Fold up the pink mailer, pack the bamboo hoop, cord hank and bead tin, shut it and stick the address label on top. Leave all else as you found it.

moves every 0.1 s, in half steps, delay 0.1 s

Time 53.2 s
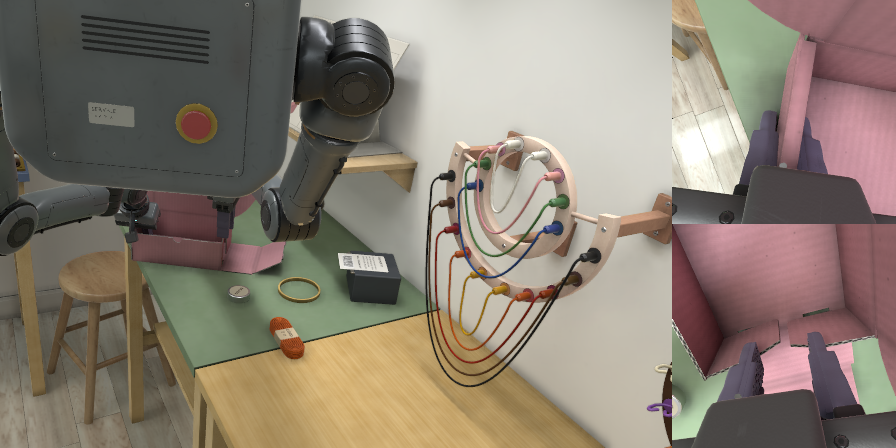C525 R450663567498600507507493599039e493609483 L399678574500586552600500500014e375615459

R531472502525528507500 L498506496
R550486505514544513500
R560498507509552516500
R563506506504556516500
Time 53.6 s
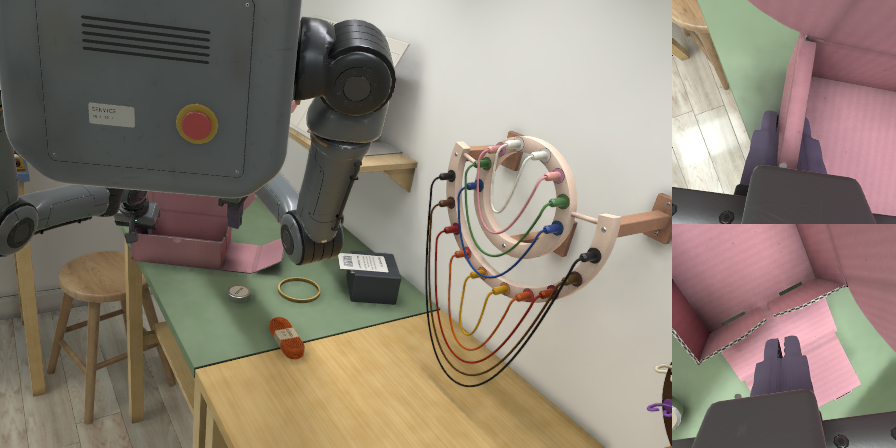C525 R458658568497597525529477593000e503614475 L399678573500585552600500500013e375615459

R561512505504556516500
R560516503504556516500
R559518501504556516500e507508471
R557516502506556515500
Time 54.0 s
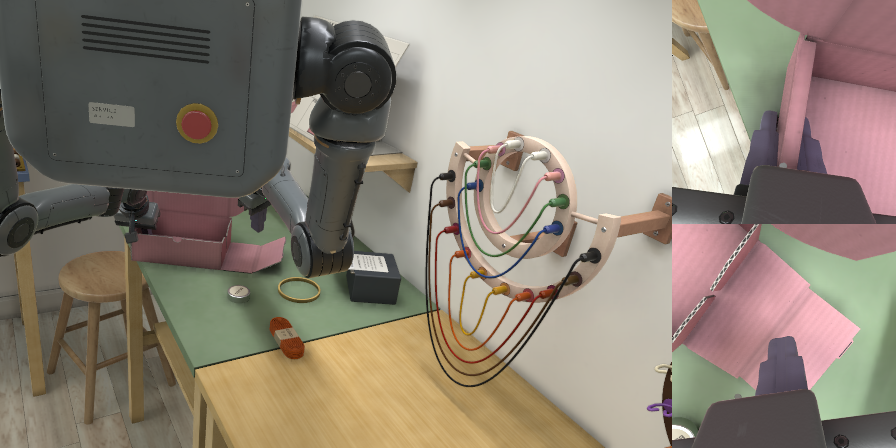C525 R471660569497595530567480571000e508616469 L399678573500585552600500500013e375615459

R556516500506554515500
R559518501504554516500
R557518502504554516500
R551524502506552515500
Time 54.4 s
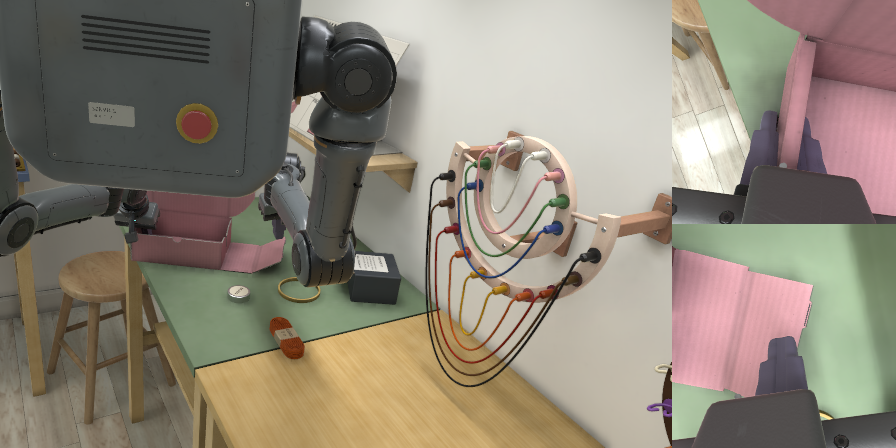C525 R485663570500594534593487535000e508617464 L399678573500585552600500500013e375615459

R535542500505546511500
R516558497504536509500
R504540498502520506500
R498514496
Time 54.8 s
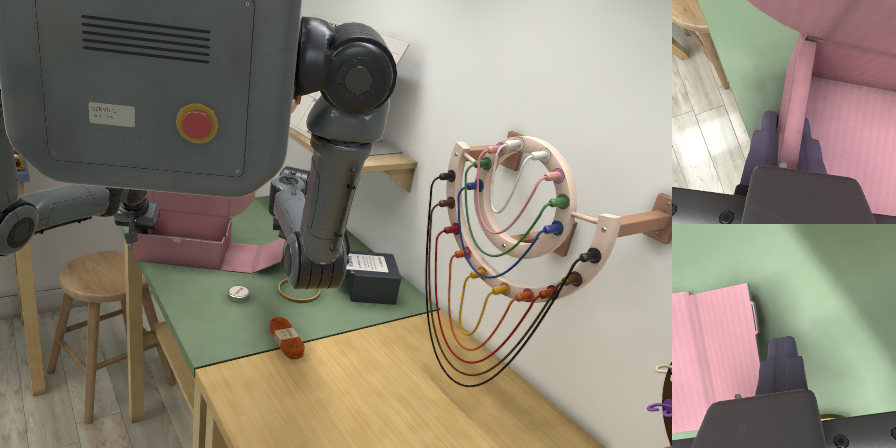C525 R493672570503593538600496501000e504618461 L399678573500586552600500500013e375615459

hold
hold
hold
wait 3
Re511500500
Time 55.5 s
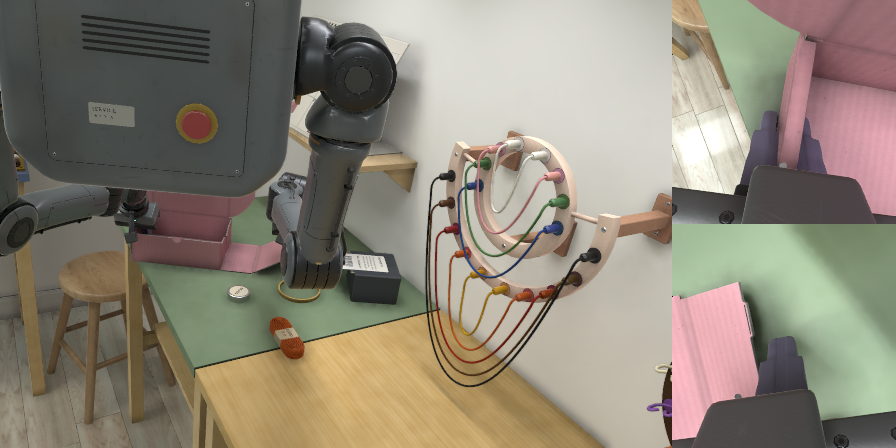C525 R493673570503593538600497498000e504618461 L399678573500586552600500500013e375615459

Re533502501
Re546500502
Re548498506
Re544496507
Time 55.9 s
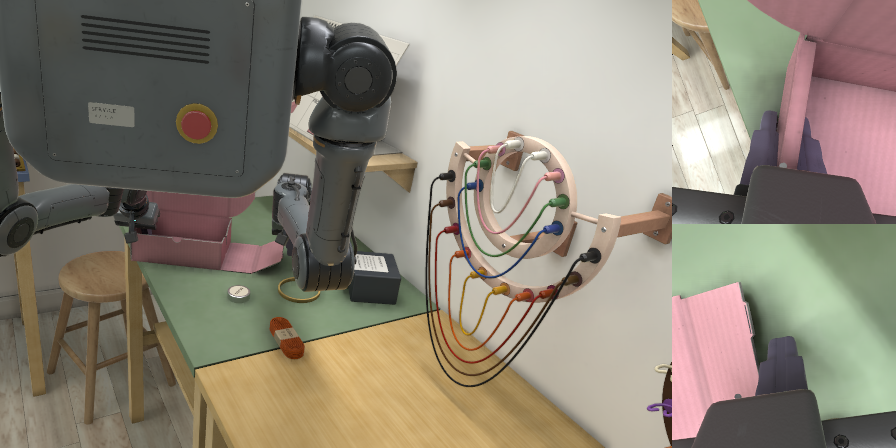C525 R493673570504593538600497498000e510618461 L399678573500586552600500500013e375615459

Re541496511
Re540494513
Re539492516
Re538490518
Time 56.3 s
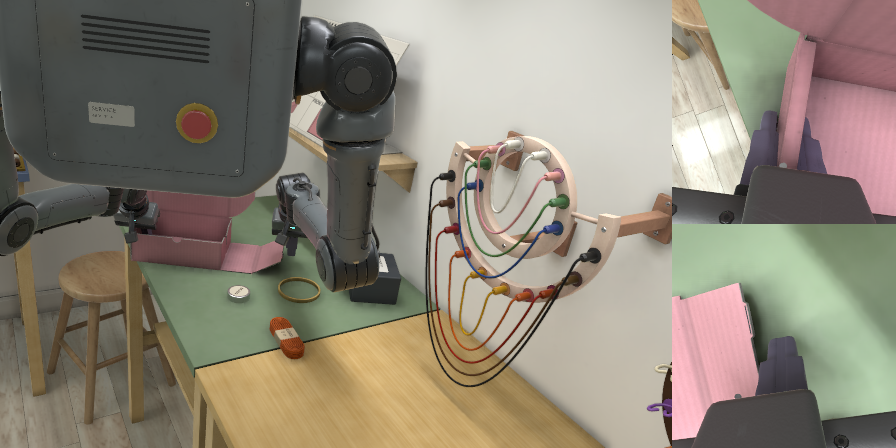C525 R493673570504593538600496498000e520617463 L399678573500586552600500500013e375615459

R497500499e532490519
R480496500499496509500e501498508
R463490500500490520500e466508493
R450476500498488527500
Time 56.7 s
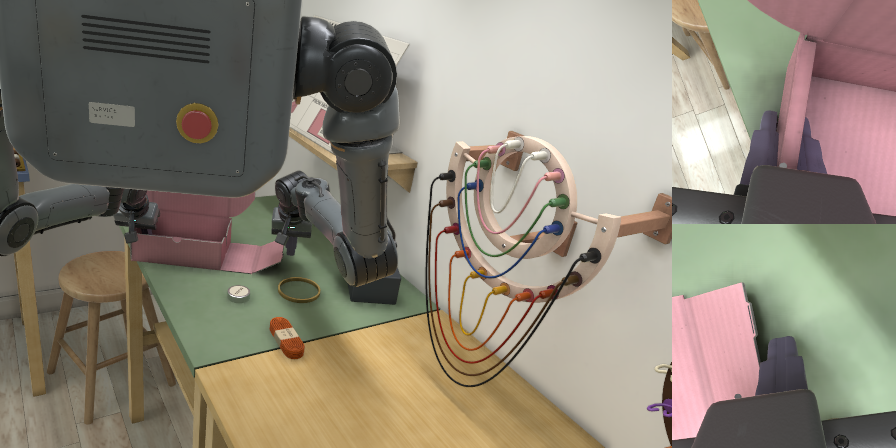C525 R491673570501593538600499500000e526615467 L399678573500586552600500500013e375615459

R443464498499488529500
R425468497500488530500
R420482497499488529500
R454512498498488527500
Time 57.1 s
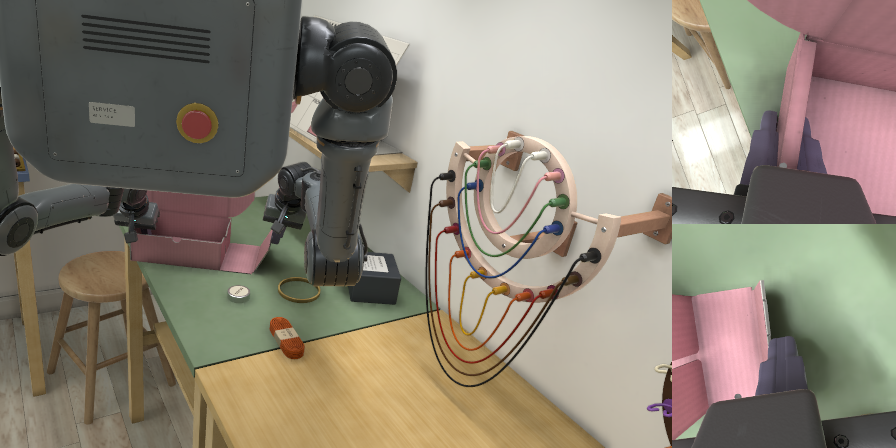C525 R479666570478590537598520508000e511617464 L399678573499586552600501500013e375615459

R491546499499488524500
R508566499500494515500
R510564498
R506538498
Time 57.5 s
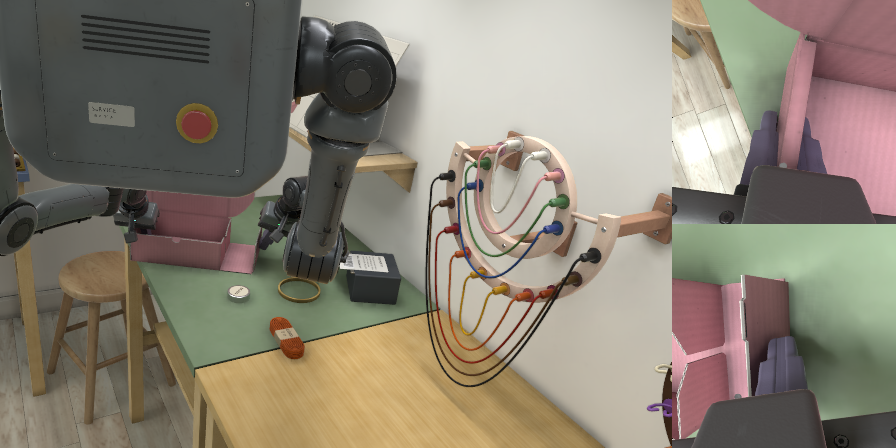C525 R474673571461585535592536515000e505617466 L398678573499586551600500501013e375615459

R498504496
R488474498
R482456499
R469450498
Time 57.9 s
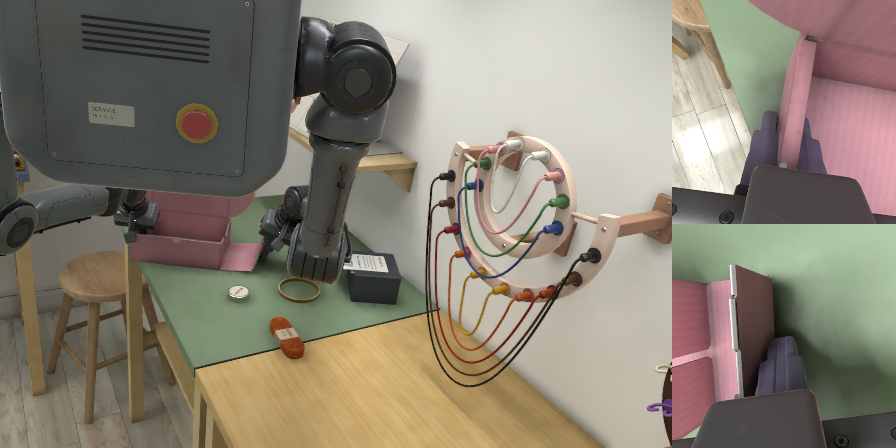C525 R474675570461585535592536515000e505617466 L399678573499586552600500500013e375615459

R462452499
R471470499
R488490498
hold
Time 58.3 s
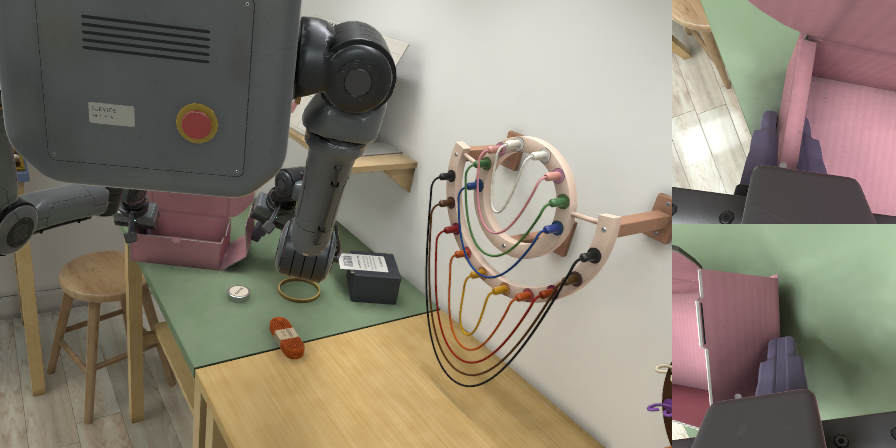C525 R468666570461585535592536515000e501616466 L398678573499586551600501500013e375615459

hold
hold
R487492495500500500540
R475486493500500500540
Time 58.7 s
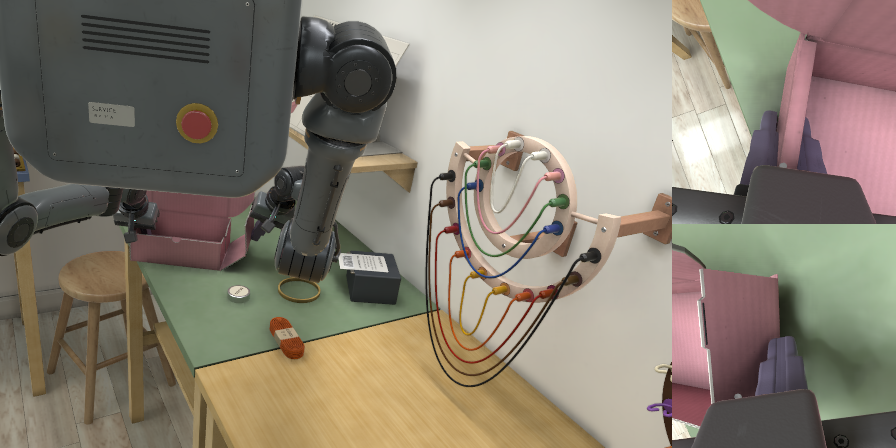C525 R468666570461585535592536515000e501616466 L398678573499586551600501500013e375615459

R466486486500500500540
R461490480498500501540
R459496474498498501540
R460502472498498501533
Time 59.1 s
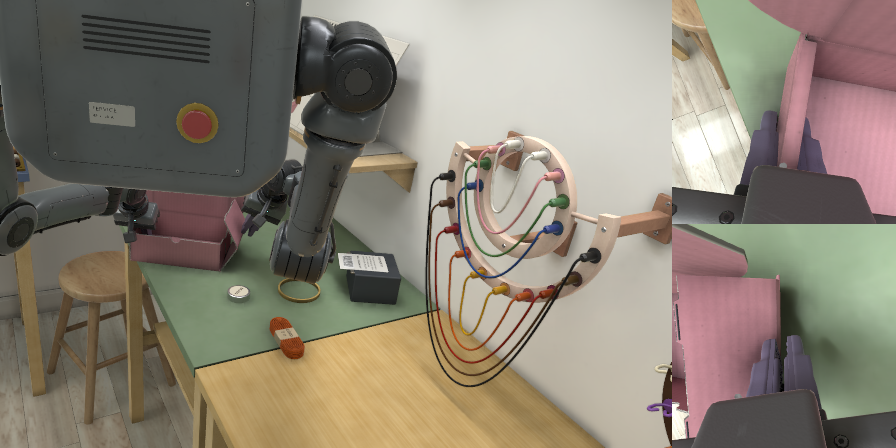C525 R462662569461585535592536515014e498616464 L399678573501586551600501498013e374615459

R457508470
R453508477498500496500
R450510484500504485500
R449516493501508476500
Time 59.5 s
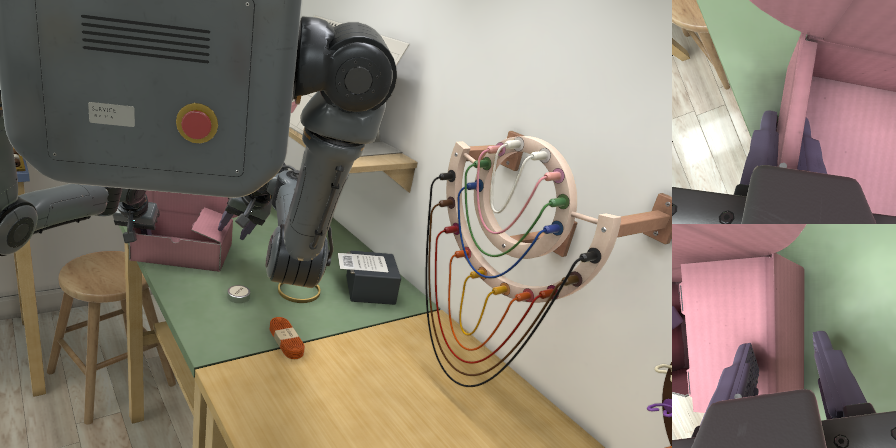C525 R453661565461585535592536515047e498617461 L399678573500586551600500499013e374615459

R470526517509514470500
R492536543518516466500
R505544542522516469500
R506542530521514474500
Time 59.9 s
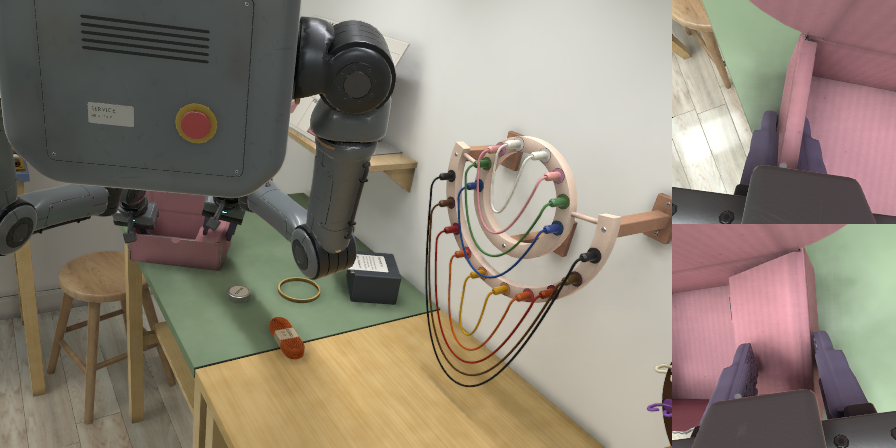C525 R446666568483589543599515508048e510615473 L398678573499586551600501501013e375615459

R507528512514508483500
R506508504
hold
hold
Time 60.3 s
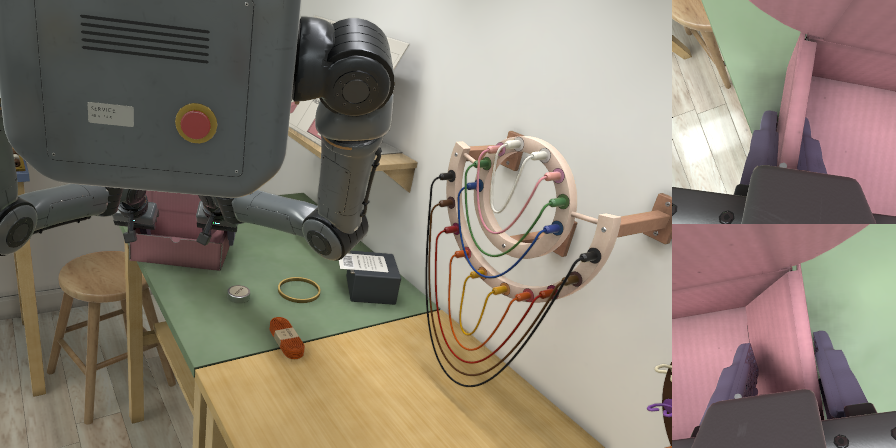C525 R447672573498585553600502502048e513611482 L398678573499586551600501500013e375615459

R508510499499502498460
R514516498499502498460
R518518497501502497460
R518518497501502497500
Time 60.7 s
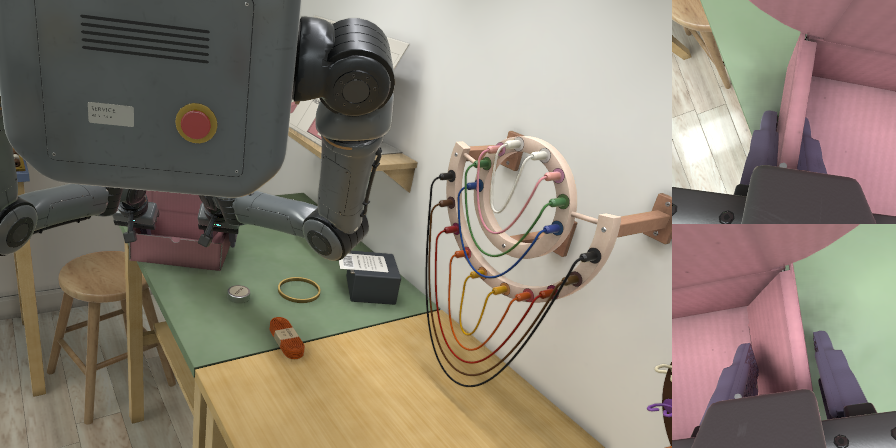C525 R448674573498585553600501501048e514611482 L398678573500586551600501500013e375615459

R510512498
hold
R504498498499500498460
R513494499499502498469
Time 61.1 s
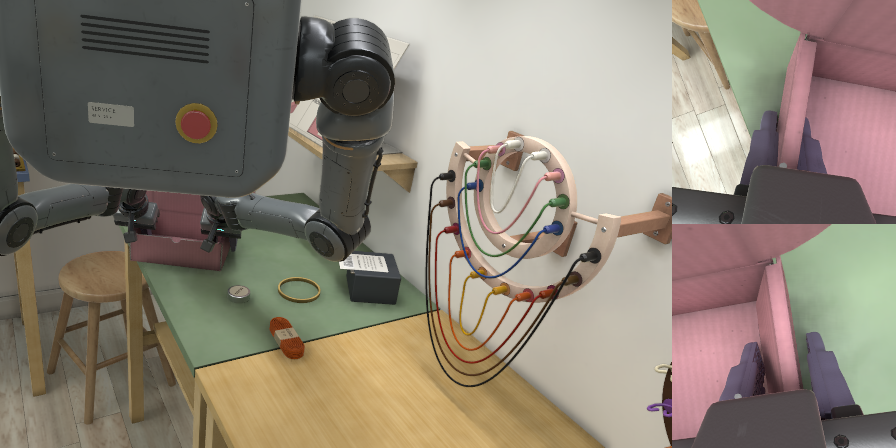C525 R449676572499585553600501501030e514611481 L399678573500586552600500499013e375615459

hold
hold
hold
hold
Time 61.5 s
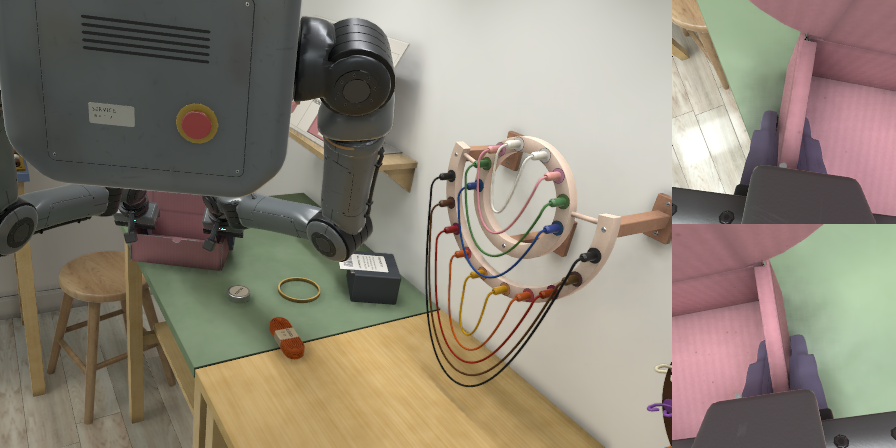C525 R451675572501585553600500499013e515611481 L399678573500586552600500499013e375615459

R497506499501500502508 L499512498504500500508
R499512498 L499516498
R499514498 L497522499
R499518498 L497526497
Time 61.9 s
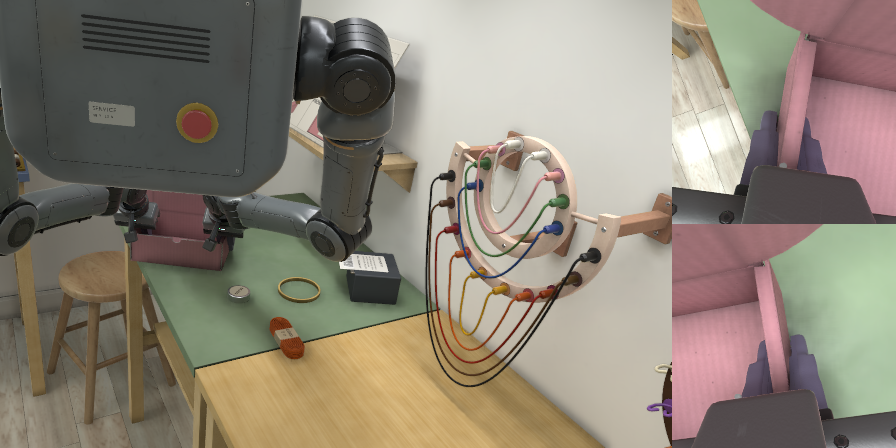C525 R451676573500585553600500500013e515611481 L399678573500586551600500500013e375615459

R498524496
R500526496500500500508
R500528496
R500530496
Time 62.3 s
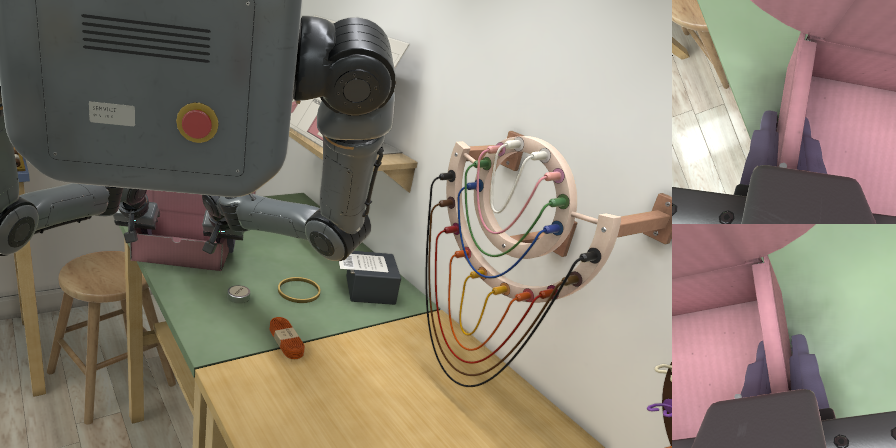C525 R451677573500585553600500500014e514611481 L399678573500586551600500500013e375615459

hold
R501528497502500499500
hold
hold
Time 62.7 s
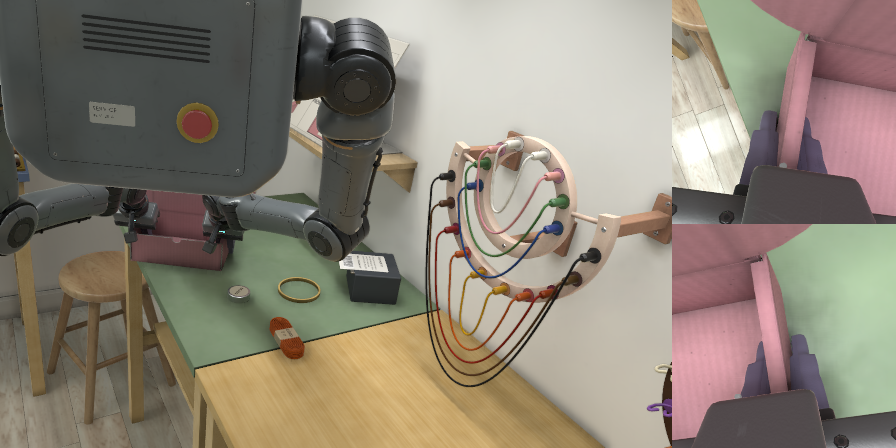C525 R451678573500586552600500499014e513611481 L399678573500586552600500500014e375615458

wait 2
R501522497e500494504 L497522497
R501508497e501480506 L497508497e496482500
R501488497e500466504 L497490497e496466500
R500468500e501456502 L497468497e497458497
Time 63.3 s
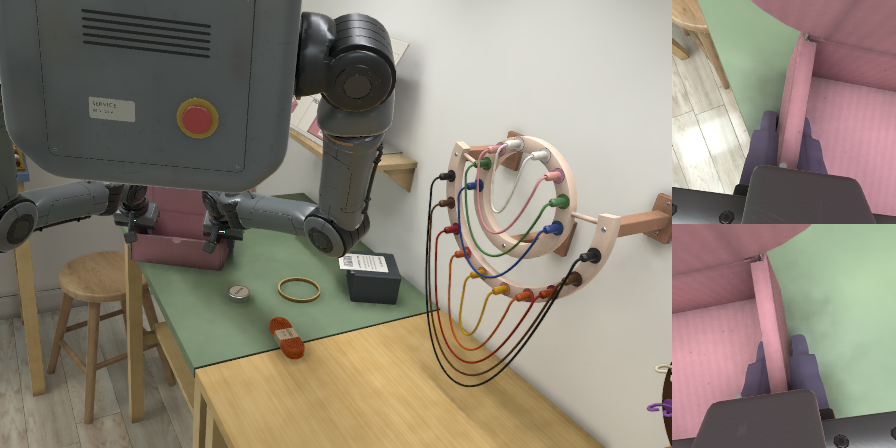C525 R451677572500586552600500500014e513610482 L399677573500585552600500500014e375614459

R501458502e501454502 L498458501e500454500
R504464505e498458501 L502464504e502458504
R503482503e498474501 L501482502e499474503
R501498497500502500508
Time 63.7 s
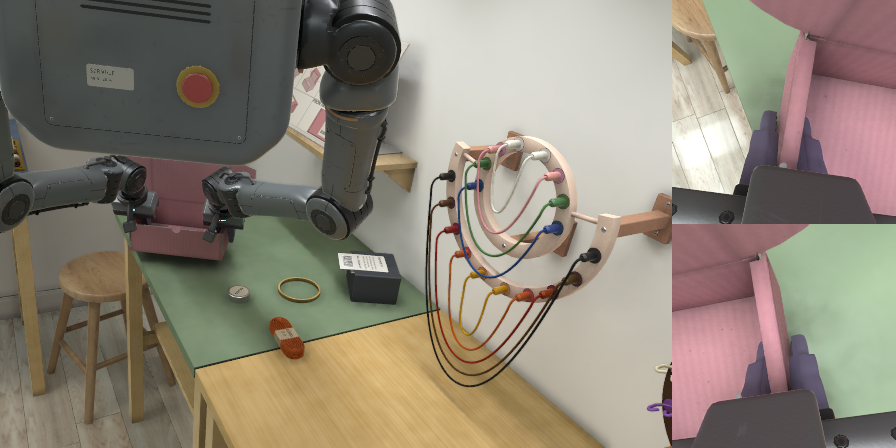C525 R451669573500585553600500500014e513601482 L399670573500585553600500500014e374605458

R501502497
hold
hold
hold
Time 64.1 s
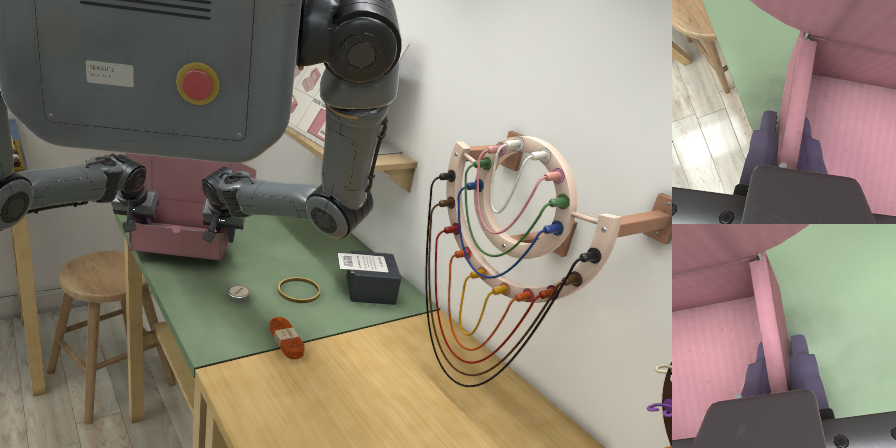C525 R451670572500585553600500499014e513600482 L399670573500585553600500500014e374604458

hold
B499502499
B494509493
B487520483
B479532474
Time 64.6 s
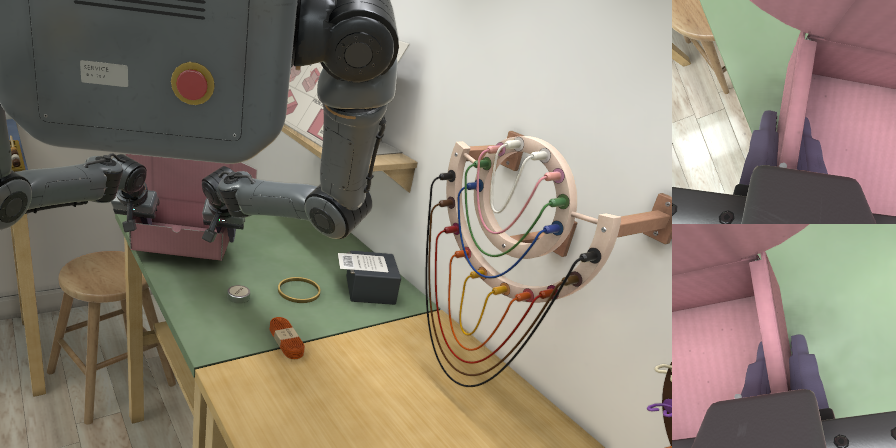C525 R451669571501585553600500498014e512600480 L399669572501585553600500498014e373604458

B473542466
L494500496 B470547462
B470548461
B472545463
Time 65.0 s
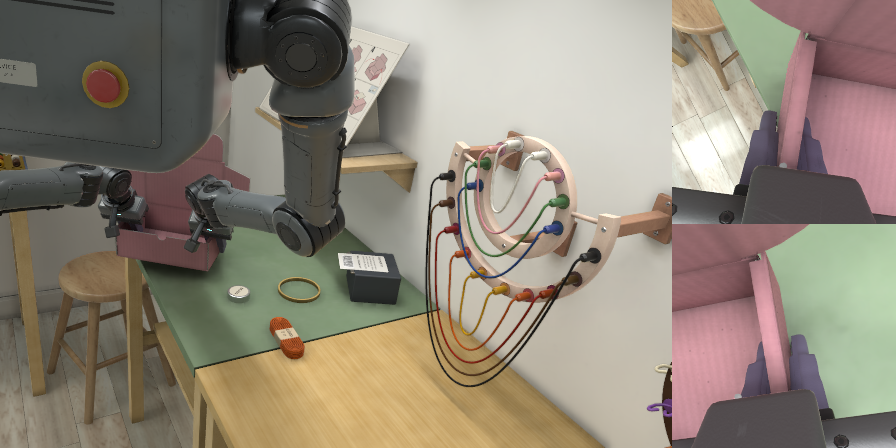C525 R447670556507585553599500487014e501600462 L395670563507585553599500488014e360604453

B476539468
B482529476
B489517486
hold
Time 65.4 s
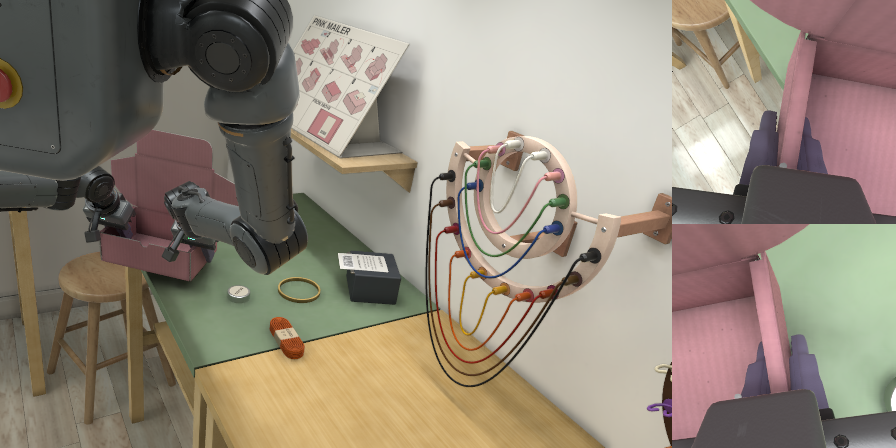C525 R443670544511585552598500478014e487600444 L392670556511585552598500479014e346604450

hold
hold
hold
hold
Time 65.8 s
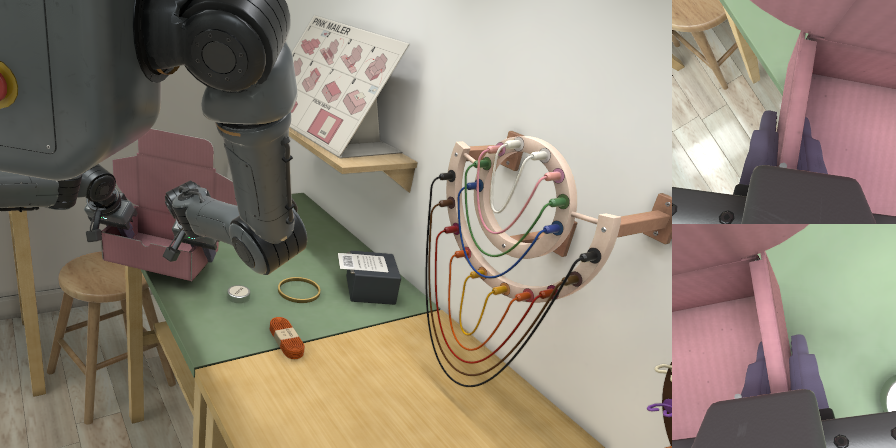C525 R444669545512585552598500478014e486600443 L393670557511585552598500479014e345603450

hold
hold
R523498512500496500500 L519498505500496500500
R542500523500492500500 L538500508500490500500
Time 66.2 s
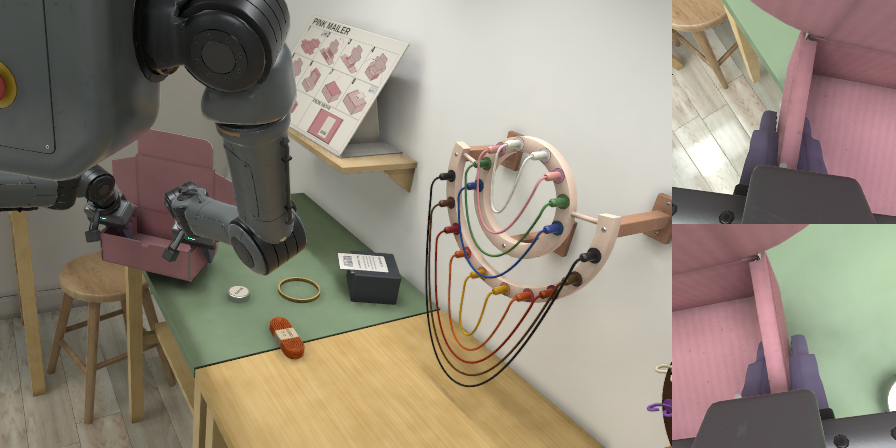C525 R444670545511585552598500479014e486600443 L393670556511585552598500479014e345604450

R554506529500490500500 L548508510500490500500
R549516529500490500500 L543516508500490500500
R542522528500490500500 L535522507500490500500
R541526524500492500500 L533524506500492500500
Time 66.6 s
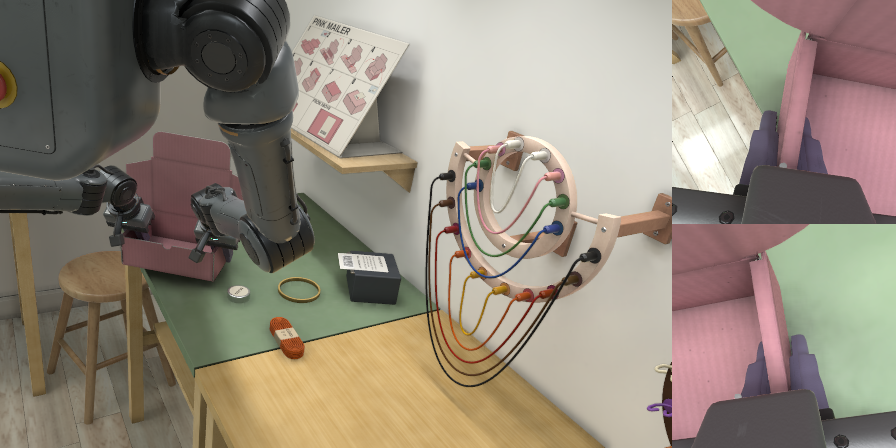C525 R455672551507585553599500487014e489599444 L403672558507585553599500487014e352602454

R529526516500496500500 L521524504500496500500
R513524505 L507524501
R500516500499500498500 L495516498
L495506498
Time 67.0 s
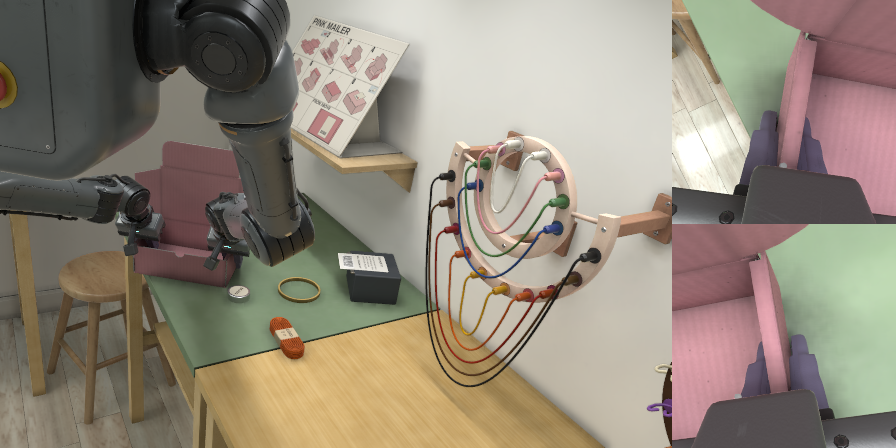C525 R459677554505585552600500490014e489598446 L407677559505585553600500490014e358601458

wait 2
R503504497502502499518 L497504497502500499540
L497504497502500499540
L497504497503502501540
L497504499503502501540
L497504499502500499540
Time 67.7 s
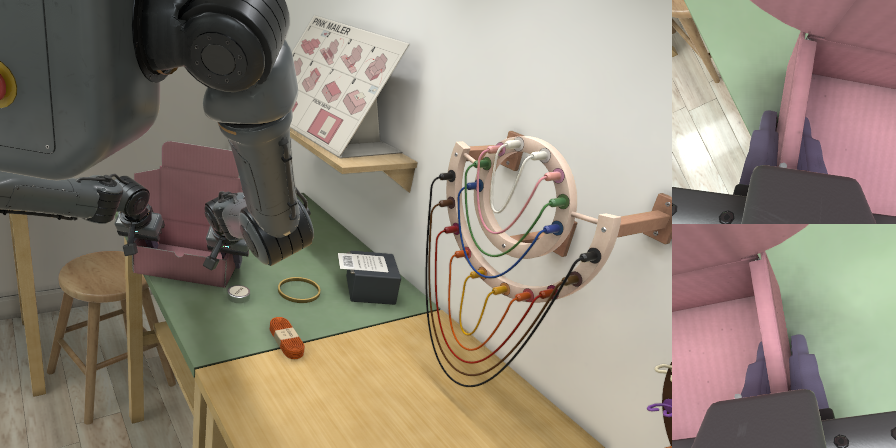C525 R459677554505585552600500490016e488598447 L407677559505585553600500491014e358601458

L498504496500500500540
L498504496500502500537
hold
hold
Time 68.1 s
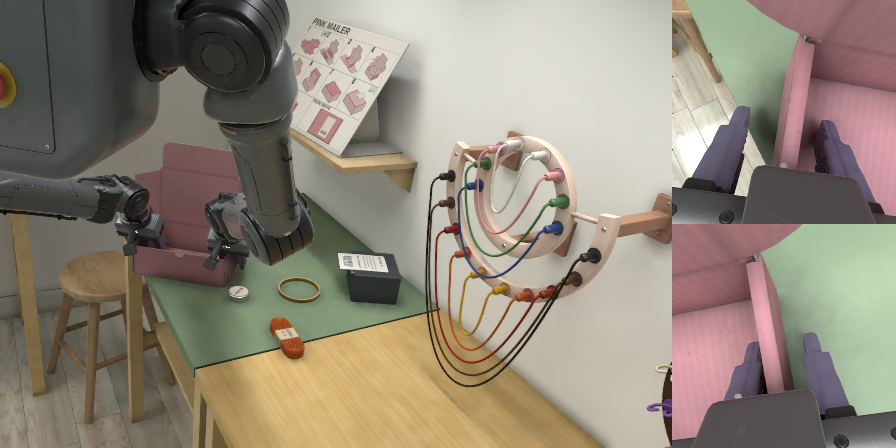C525 R459677554506585552599500490032e488598447 L406677559505585552600500490062e358601458

hold
R496484486 L499480498
R496448465 L499438498
R494422450 L494414492504500498500
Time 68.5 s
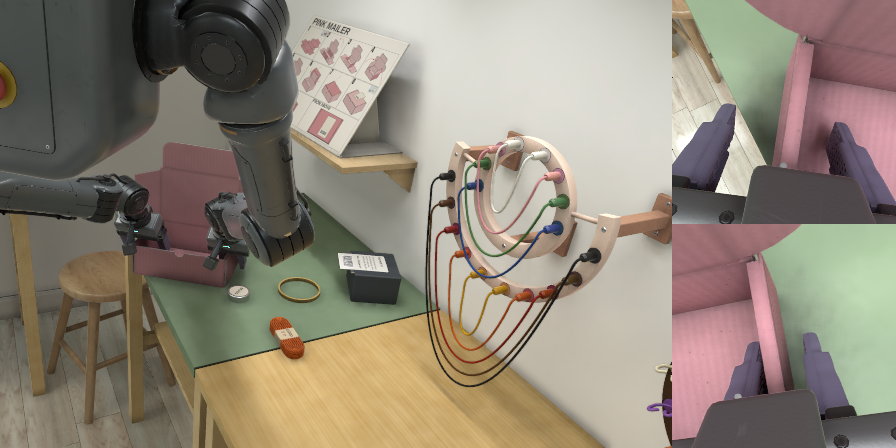C525 R459676553506585552599500490032e490598445 L406675559505585553600500490077e357601457

R497416447 L484416483506498499500
R515428452498502501500e538506451 L465440469511498500500
R548450464497506503500 L443472453519498498500
R579472475495508504500 L429494437523498499500
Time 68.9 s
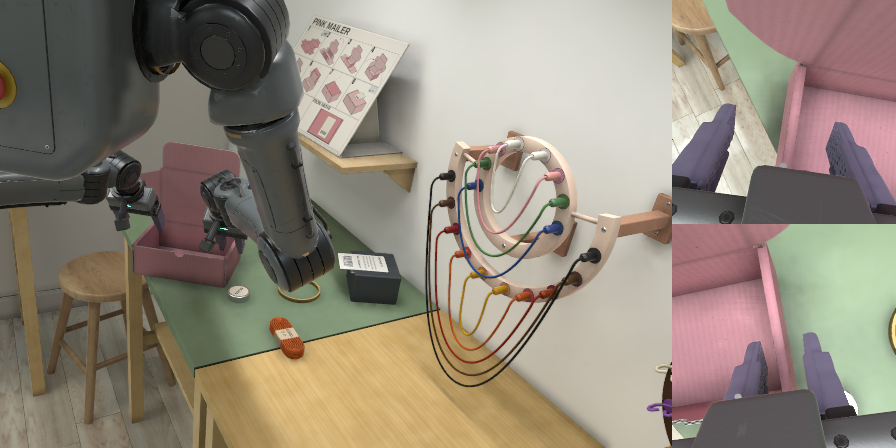C525 R460659542506585552599500489032e498601433 L402658555505582557600500491077e348604451

R592490482495510504500 L425498432525498498500
R599498488495512504500 L442496451521500498500e423490446
R599500493495512504500 L474498479511500500500
R602498495495512504500
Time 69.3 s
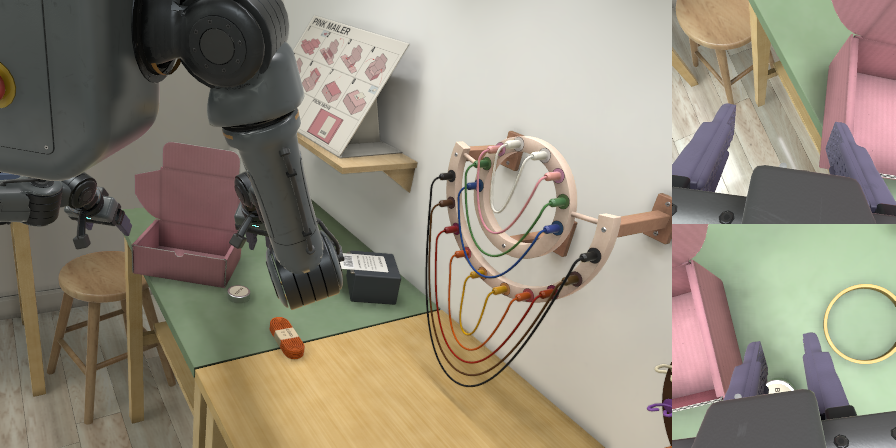C525 R479655537506587549598503482032e501602424 L388657542506572570600500492077e329604436

R603498493495512504500
R596508490491512504500
R587526491486512504500
R570548496481510502500 L498500501
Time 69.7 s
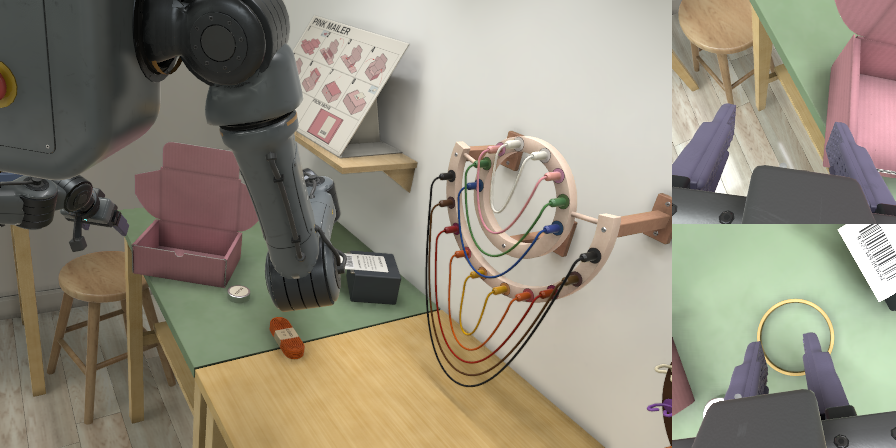C525 R502656535507590544596505473032e501602423 L387657542506571571600500492077e328603435

R544576496471506499500
R519572498473504498500
R504534500
hold
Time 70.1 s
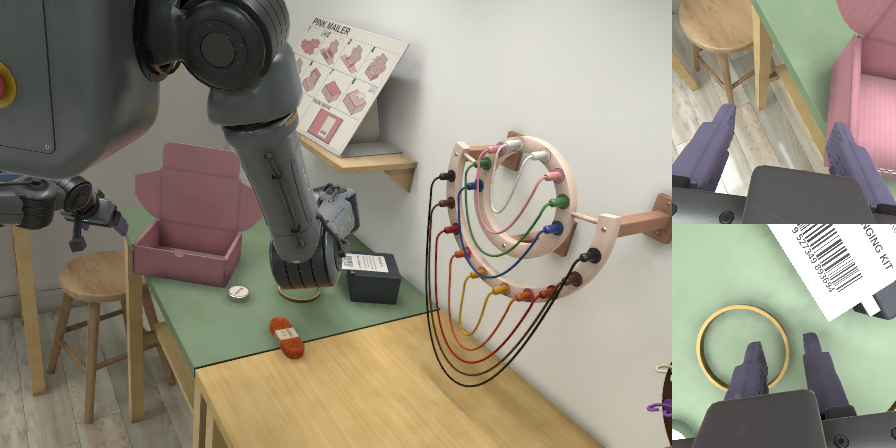C525 R512669534509596527594501467032e501600433 L387657542505571571600500492077e328603435

R500500496
hold
hold
R501500502
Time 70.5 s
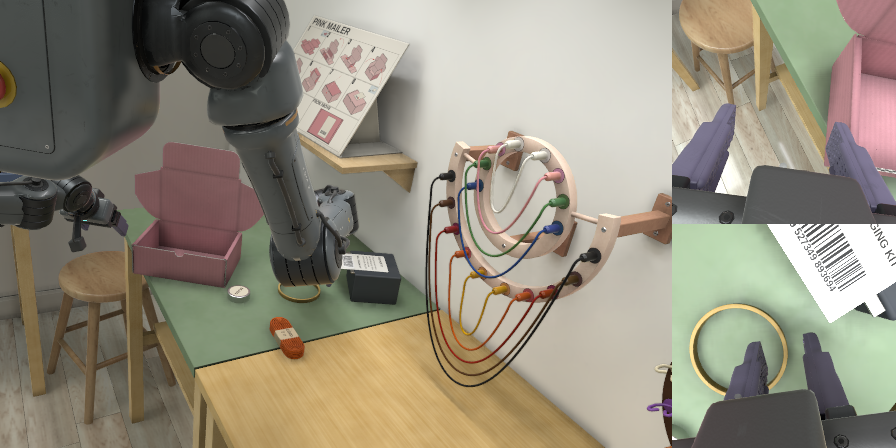C525 R512670534509596526594500467032e501599434 L387657542505571571600500492077e328603435

R502500504 L501500502
hold
L501500502
hold
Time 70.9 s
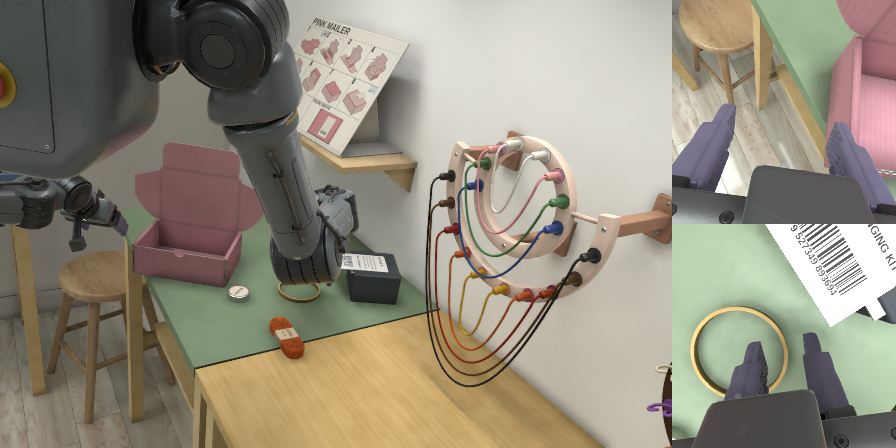C525 R513670535509596526594500467032e501599434 L387657542505571571600500492077e328603435

hold
R499518498
R497538497500502500500
R497544497
R497540499
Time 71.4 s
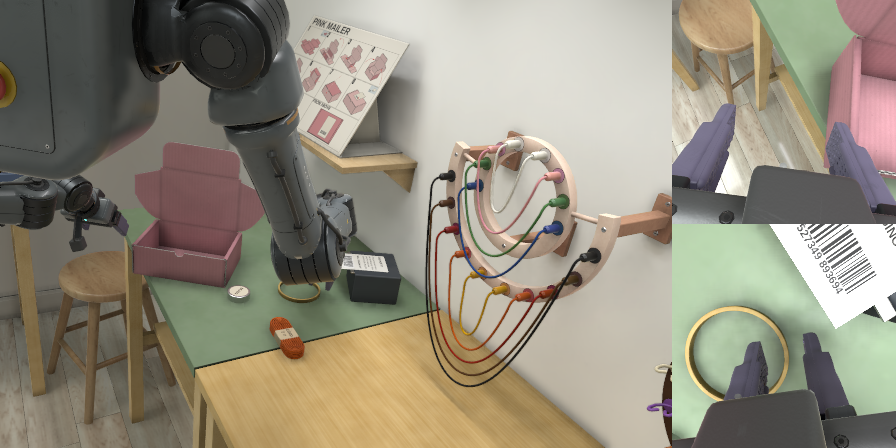C525 R512674534509596526594500466032e501599434 L387657542505571571600500492077e328603436

R500524500
hold
hold
hold
hold
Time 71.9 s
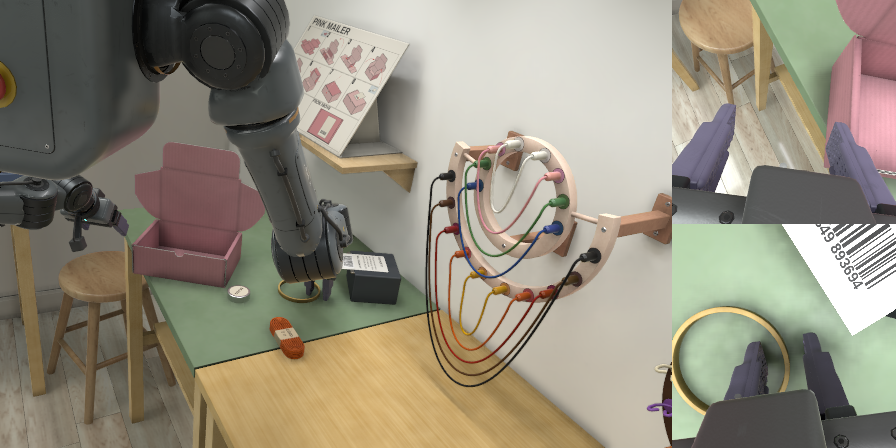C525 R512680534509596526594500466032e501599436 L387657542505571571600500492077e328603436

R499500498
R501500497
hold
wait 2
R500500500500500500495
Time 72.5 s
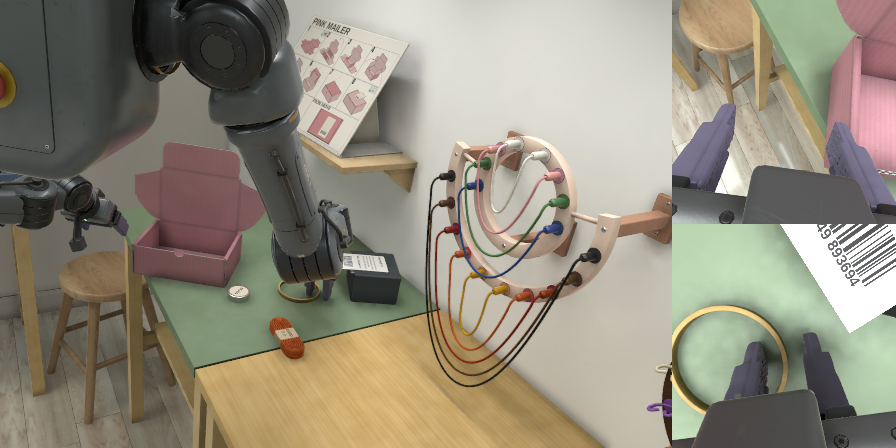C525 R512680534509596526594500466032e501599435 L387657542505571571600500492077e328603436

hold
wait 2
R500500500500500500495
hold
R500500500500500500495
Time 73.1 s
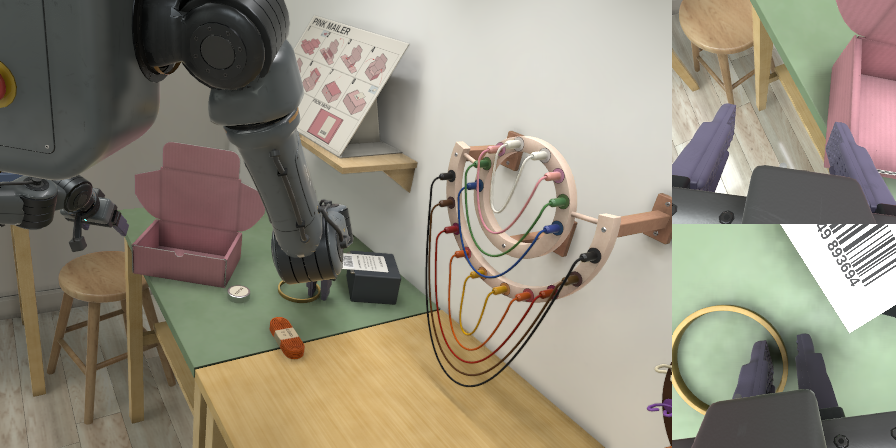C525 R512680534510596526594500466022e501599435 L387657542505571571600500492077e328603436

hold
R500500500500500500495
hold
R500500500500500500497
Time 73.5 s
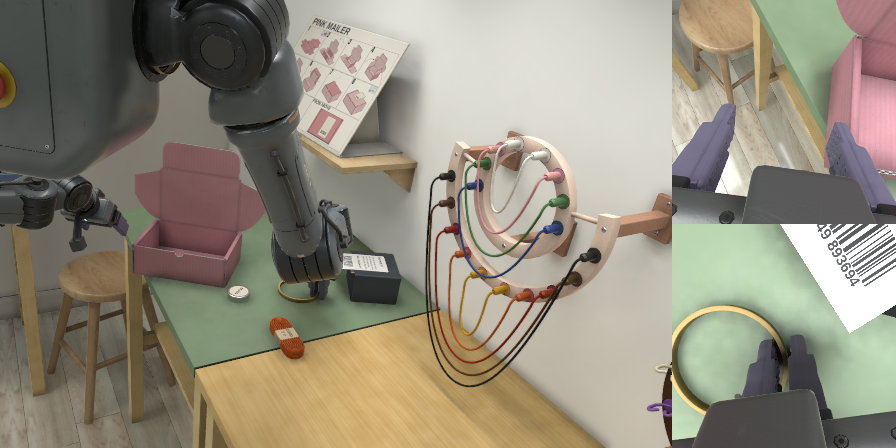C525 R512680534510596526594500466012e501599435 L387657542505571571600500492077e328603436

hold
R500500500498500501497
hold
hold
